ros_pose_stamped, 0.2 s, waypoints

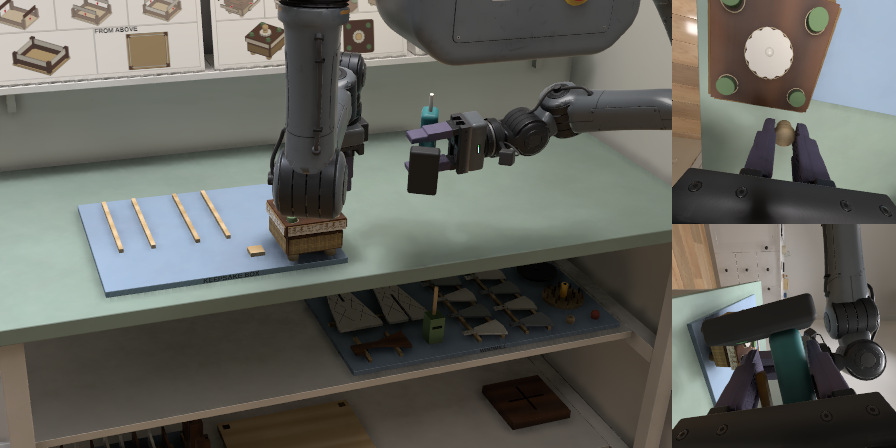R 277 -26 979, 4 99 -10, -17 10 98, 52. L 364 74 901, 10 -6 -99, 99 4 10, 22. Base. Camera -1166 676 1630, 83 -33 -44, -35 -94 4
right_pose: {position: {x: 0.2773, y: -0.0262, z: 0.9795}, orientation: {x: -0.048, y: 0.739, z: 0.668, w: 0.073}}
right_gripper: {position: 0.0516}
left_pose: {position: {x: 0.3641, y: 0.0742, z: 0.9007}, orientation: {x: 0.691, y: 0.720, z: 0.015, w: 0.057}}
left_gripper: {position: 0.0224}
base: {forward: 0.0000, left: 0.0000, turn_left: 0.000}

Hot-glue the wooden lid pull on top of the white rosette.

right_pose: {position: {x: 0.2772, y: -0.0262, z: 0.9799}, orientation: {x: -0.048, y: 0.739, z: 0.668, w: 0.073}}
right_gripper: {position: 0.0503}
left_pose: {position: {x: 0.3466, y: 0.1171, z: 0.9198}, orientation: {x: 0.702, y: 0.712, z: 0.008, w: 0.033}}
left_gripper: {position: 0.0000}
base: {forward: 0.0000, left: 0.0001, turn_left: 0.000}
